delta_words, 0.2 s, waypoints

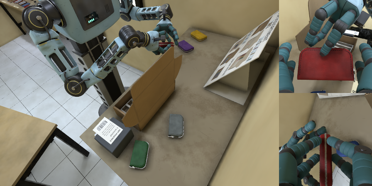R 57 452 645, 67 57 47, -12 71 -69, 8, tips 19 -14 129, 19 10 128, -19 18 130, -19 -17 130. L 48 457 681, -16 16 -97, -99 0 16, 112, tips 19 66 131, 19 -66 131, -19 -66 131, -19 66 131. Base. Camera 659, -12 78 62, 99 16 0

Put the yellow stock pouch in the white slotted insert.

R left 2 down 2 near 4 tipnear 1t500500500i500500500m500492497r500508497 L right 4 up 3 away 23t500499500i500501500m500500501r500500500 B500500500
